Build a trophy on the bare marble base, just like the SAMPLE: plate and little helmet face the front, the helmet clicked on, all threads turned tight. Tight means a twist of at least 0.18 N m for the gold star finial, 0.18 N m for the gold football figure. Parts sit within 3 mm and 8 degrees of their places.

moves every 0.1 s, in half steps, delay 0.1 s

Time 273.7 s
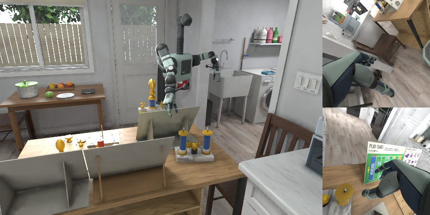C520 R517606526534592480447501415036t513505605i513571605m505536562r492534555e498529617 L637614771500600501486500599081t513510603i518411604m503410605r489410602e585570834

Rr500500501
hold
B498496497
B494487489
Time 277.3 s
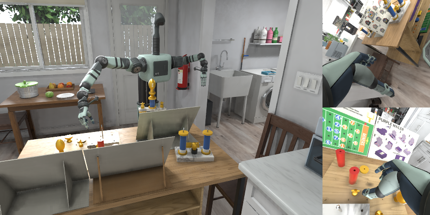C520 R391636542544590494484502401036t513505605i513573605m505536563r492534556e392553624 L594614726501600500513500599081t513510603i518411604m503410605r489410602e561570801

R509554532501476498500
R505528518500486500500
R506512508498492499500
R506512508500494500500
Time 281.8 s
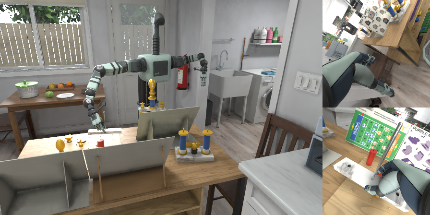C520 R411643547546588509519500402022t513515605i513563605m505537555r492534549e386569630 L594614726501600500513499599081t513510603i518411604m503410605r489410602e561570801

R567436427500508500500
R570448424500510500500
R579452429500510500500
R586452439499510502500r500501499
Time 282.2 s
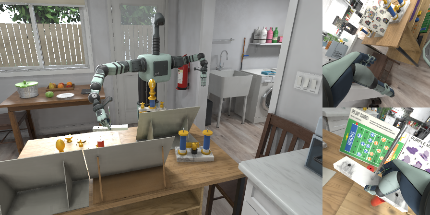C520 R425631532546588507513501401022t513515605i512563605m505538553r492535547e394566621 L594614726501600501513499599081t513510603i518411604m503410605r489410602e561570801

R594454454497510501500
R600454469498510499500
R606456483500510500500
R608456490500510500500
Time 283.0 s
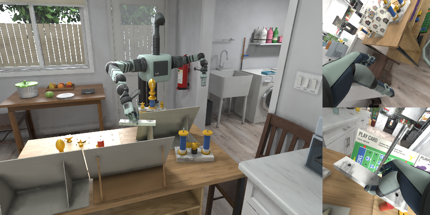C520 R468616520546589500499501400022t513515605i512563605m505538553r492536547e415559607 L594614726501600500513499599081t513510603i518411604m503410605r489410602e561570802

R550492501e535496488
Re511496497
R495494503
hold
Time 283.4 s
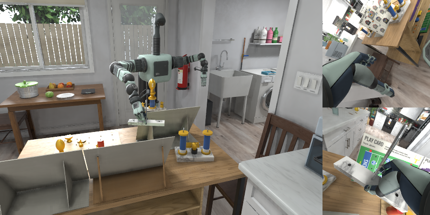C520 R478616520546589499496501400022t514515605i512563605m505538553r492536547e422559605 L594614726501600500513500599081t513510603i518411604m503410605r489410602e560570802

hold
B501502501
B503511503
B507525506
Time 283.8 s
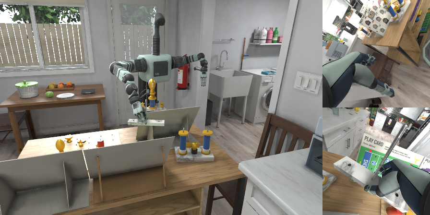C520 R478616520546589500497501400022t514515605i512563605m505538553r492536547e423559605 L594614726501600500512499599081t513510603i518411604m503410605r489410602e561570802

B511538510
Rt502534487 B514548513
B516556515
B518560515
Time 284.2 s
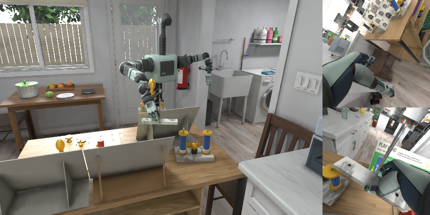C520 R501616525546589501500501400022t513515604i512563605m505538553r492536547e440558607 L611614735501600501509499600081t513510603i518411604m503410605r489410602e573570808

B518560515
R491496501 B516556515
B514549513
B511539510
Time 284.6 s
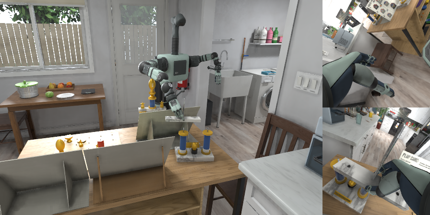C520 R535616534546589503504501400022t512515604i513563605m505538553r492536547e469559613 L635614748500600500505500600081t513510603i518411604m503410605r489410602e593570819

Rt505534488 B507527507
B503513504
hold
hold
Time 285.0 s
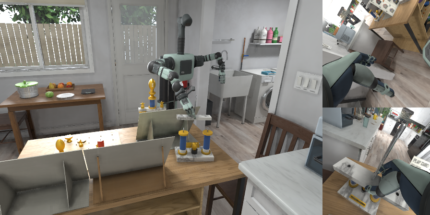C520 R548615538545589504506501400022t512515604i513563605m505538553r492536547e483559617 L644615755500600500503500600081t513510603i518411604m503410605r489410602e603570826

hold
hold
hold
hold
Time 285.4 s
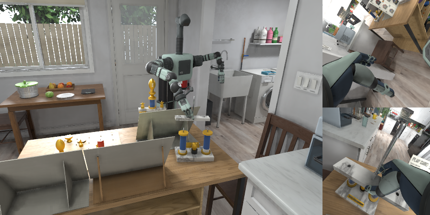C520 R546616537546589504506501400022t512515604i513563605m505538553r492536547e483559617 L642614753501600501503499600081t513510603i518411604m503410605r489410602e603570826

hold
hold
hold
hold
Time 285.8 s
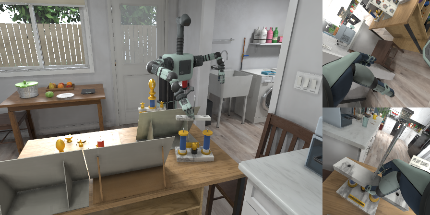C520 R547616537546589504506501400022t512515604i513563605m505538553r492536547e483558617 L643614754501600500503500600081t513510603i518411604m503410605r489410602e603570826

R510500469
R521508440
R523520440
R517526459
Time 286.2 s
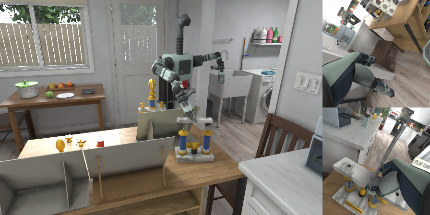C520 R549618529546589504506502400022t512515604i513563605m505538553r492536547e493560615 L643614754501600500503500600081t513510603i518411604m503410605r489410602e603570826

R506516481
hold
hold
hold
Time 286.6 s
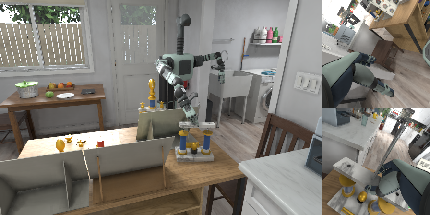C520 R551621525546589504506502400022t512515604i513563605m505538553r492536547e506566615 L643614754501600500503499600081t513510603i518411604m503410605r489410602e602570826

hold
R499498502
R497500503
R494502505501500498500
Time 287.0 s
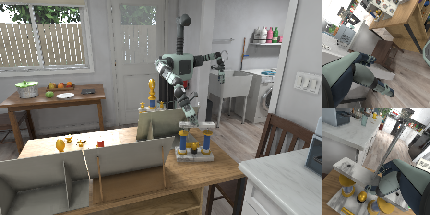C520 R551621525546589504506501400022t512515604i513563605m505538553r492536547e506566615 L643614754501600500503499600081t513510603i518411604m503410605r489410602e603570826

R492504506501502496500
R492506506501502496500
R494506506
R496506505499500497500
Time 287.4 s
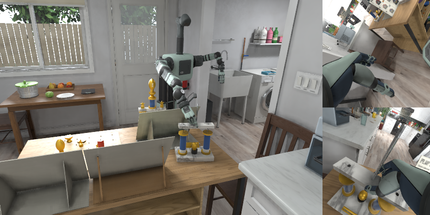C520 R550624525548588504505502400022t512515604i513563605m505538553r492536547e505567615 L643614754501600500503500600081t513510603i518411604m503410605r489410602e603570826

R499506504
R499508504
Rt505535487
hold
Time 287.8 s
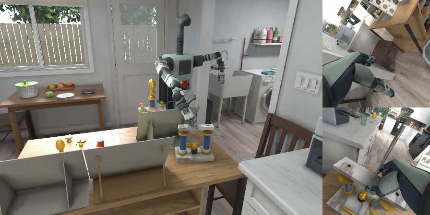C520 R550626525548588504505502400022t512515604i513563605m505538553r492536547e504568615 L643614754501600500503500600081t513510603i518411604m503410605r489410602e603570826

hold
hold
hold
R498494506
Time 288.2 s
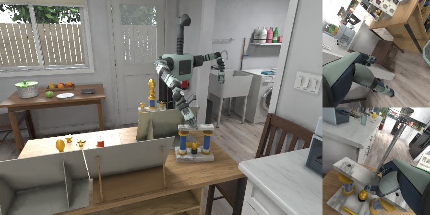C520 R550626525548588504505502400022t513515604i513563605m505538553r492536547e504569615 L643614754501600500503500600081t513510603i518411604m503410605r489410602e603570826

hold
R498492506
hold
hold
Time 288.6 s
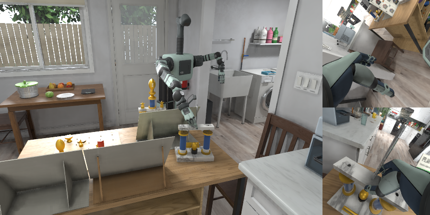C520 R550626526548587504505502400022t513515604i513563605m505538553r492536547e503568615 L643614754501600500503499600081t513510603i518411604m503410605r489410602e603570826

R499506504
R499518504
R498522506
R499522504t503527492i503473491
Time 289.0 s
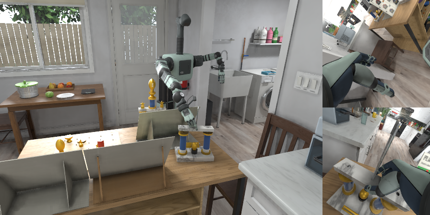C520 R550628526548588504505502400022t513515604i513563605m505538553r492536547e504570615 L643614754501600500503500600081t513510603i518411604m503410605r489410602e603570826

R499514504t501509499i501491499
Rt499500500i501500500
Rt500499500i501501500
Rt500499500
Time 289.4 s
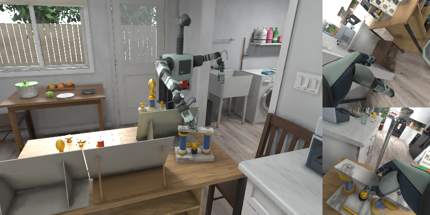C520 R550630526549587503505501400025t513513605i512565605m505538553r492536547e505572615 L643614754501600500503500600081t513510603i518411604m503410605r489410602e603570826

Rt500499500i501500500
Rt500497500i500502500
Rt500493499i500506500m500499503r500499502
Rt500492500i500511500m500499506r500498506
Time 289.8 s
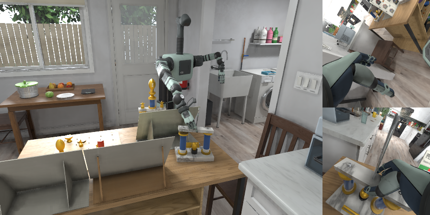C520 R550631526548588504505501400028t513511605i513566605m505538553r492536547e505572615 L643614754501600500503500600081t513510603i518411604m503410605r489410602e603570826

Rt500494500i500508500m500499506
Rt500498500i500503500m500500505r500499509
Ri500499500m500500504
Ri500498500r500500503
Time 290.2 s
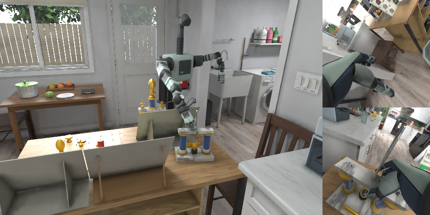C520 R550631526548588504505502400038t513505604i513575605m505536560r492533554e505572615 L643614754501600500503500600081t513510603i518411604m503410605r489410602e603570826

R499482502
R497456501
R487432502502500501500t500504500i500497500
R470420507502498501500t500506500i500495500
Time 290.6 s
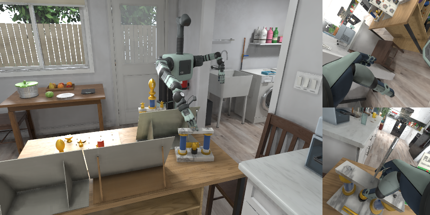C520 R550626526548588504505502400037t513505604i513573605m505536562r492534556e504570615 L643614754501600500503500600081t513510603i518411604m503410605r489410602e603570826

R450424513500496500500i500495500
R429442518500494500500t500504500i500496500r500500499
R416472520500494500500t500515498i501485498m500500498r500500498
R412512520500494500500t499500500i500499500m500500501r500500499
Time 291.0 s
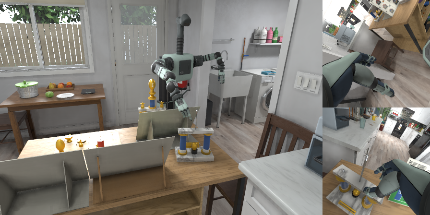C520 R538612528548588505508502400028t513511604i513568605m505536562r492534555e491559615 L643614754501600500503500600081t513510603i518411604m503410605r489410602e603570826

R430528516m500500501
R466518508r500500501
hold
hold
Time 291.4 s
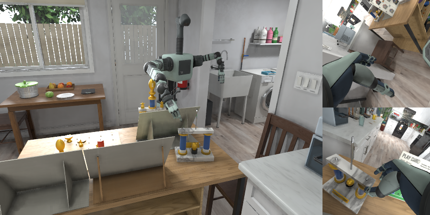C520 R527616530548588506510502401027t512512604i513567605m505536562r492534555e479560618 L643614754501600500503500600081t513510603i518411604m503410605r489410602e603570826

Rt501500500
hold
hold
R496498501
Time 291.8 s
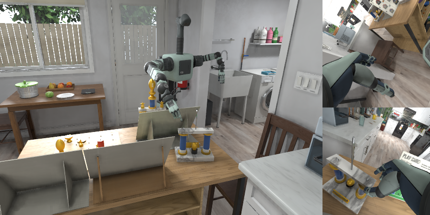C520 R527616530548588506510502401028t513511604i513567605m505536563r492534555e479560618 L643614754501600500503500600081t513510603i518411604m503410605r489410602e603570826

hold
R500500500
hold
hold
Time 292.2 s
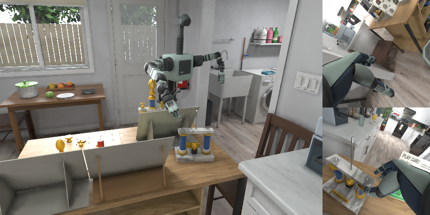C520 R527616530548588506510502401028t513511604i513567605m505536563r492534555e480560617 L643614754501600500503500600081t513510603i518411604m503410605r489410602e603570826

hold
Re502490501
hold
Re504480501
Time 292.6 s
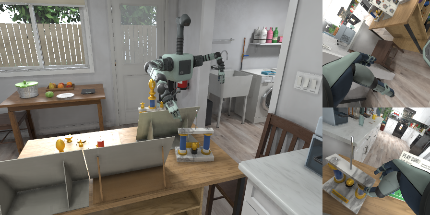C520 R527616530547588506510502401028t513511604i513567605m505536563r492534555e480559617 L643614754501600500503500600081t513510603i518411604m503410605r489410602e603570826

Re508476501
R499498504e511476499
Re508482501
Re510482501
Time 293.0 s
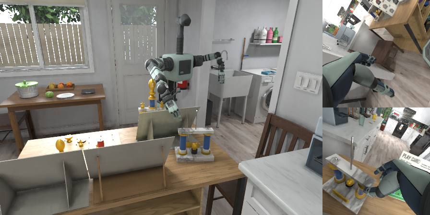C520 R527616530547588506510502401028t513511604i513567605m505536563r492534555e481555618 L643614754501600500503500600081t513510603i518411604m503410605r489410602e603570826

Re515482500
Re519482500
Re520486498
R499498502e521488498
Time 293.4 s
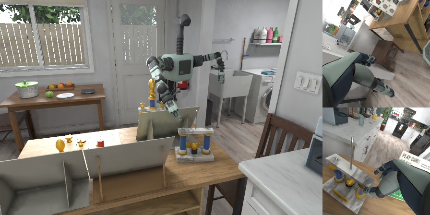C520 R527616530547588506510502401028t513511604i513567605m505536563r492534555e484551618 L643614754501600500503500600081t513510603i518411604m503410605r489410602e603570826

R497498501e524490497
R497496501499500497500e524492497
Re520496498
hold
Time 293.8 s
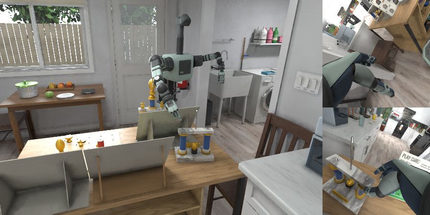C520 R527616530548588506510501401028t513511604i513567605m505536563r492534555e488548617 L643614754501600500503500600081t513510603i518411604m503410605r489410602e603570826

hold
hold
B500498500
B497491498
B494480496
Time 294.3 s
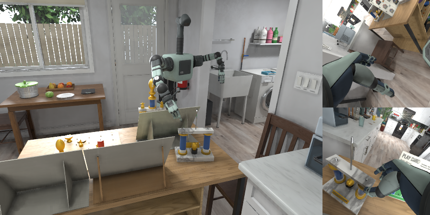C520 R527616530548588506510501401028t513511604i513567605m505536563r492534555e489548617 L643614754501600500503500600081t513510603i518411604m503410605r489410602e603570826

B490468494
B487457492
B484448490
B482442489
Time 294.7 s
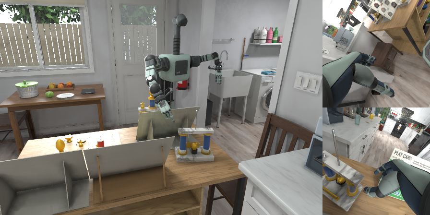C520 R513615526548588505509501400028t513511604i513567605m505536563r492534555e475548613 L632615748500600500505500600081t513510603i518411604m503410605r489410602e592570820

B481438489
B481438489
B481439489
B482443489
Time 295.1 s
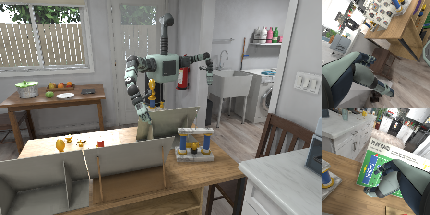C520 R480616517548588504506501400028t513511604i513567605m505536563r492534555e447548606 L607614735501600500508500600081t513510603i518411604m503410605r489410602e570570809

B484449490
B487458492
B490469494
B494481497
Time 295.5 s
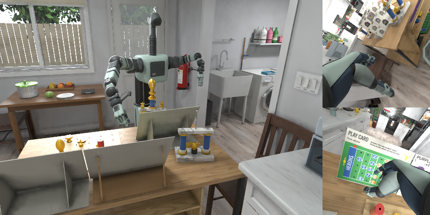C520 R452616510549587502503501400028t513511604i513567605m505536563r492534555e422548600 L585614724501600501511499599081t513510603i518411604m503410605r489410602e551570799

hold
hold
hold
hold
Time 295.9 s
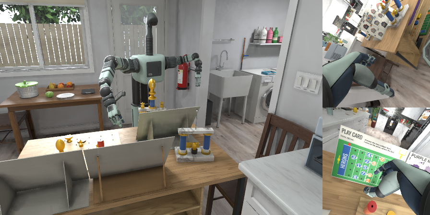C520 R447616509548588502502501400028t513511604i513567605m505536563r492534555e417548599 L581614723501600500511500599081t513510603i518411604m503410605r489410602e547570797

hold
hold
hold
hold
